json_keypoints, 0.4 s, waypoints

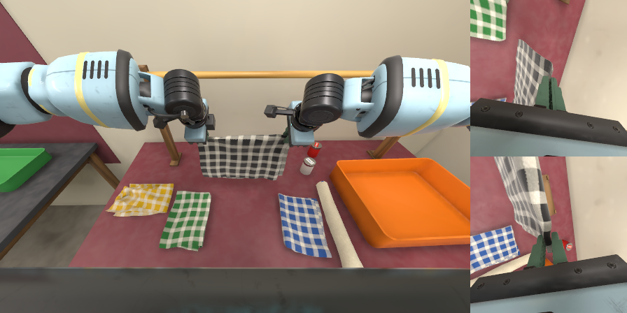R 519 -168 1118, 54 0 -84, 84 1 54, 13. L 525 98 1120, 52 -2 -85, 85 -2 52, 2. Base. Head 0 45. Camera 115 0 1430, 71 0 -70, 0 -100 0
{"right": {"points": [454.1, -167.9, 1219.7, 504.8, -168.3, 1109.7, 532.3, -168.1, 1127.3]}, "left": {"points": [462.3, 100.6, 1222.9, 534.1, 98.0, 1126.2, 515.1, 98.4, 1114.6]}, "base": [0.0, 0.0, 0.000], "head": [0.001, 0.782]}

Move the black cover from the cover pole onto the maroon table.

{"right": {"points": [476.1, -174.3, 1151.8, 528.8, -175.1, 1043.1, 552.2, -175.1, 1058.0]}, "left": {"points": [486.5, 94.0, 1154.8, 557.6, 91.1, 1057.5, 537.3, 91.6, 1045.4]}, "base": [-0.1, -0.1, 0.000]}
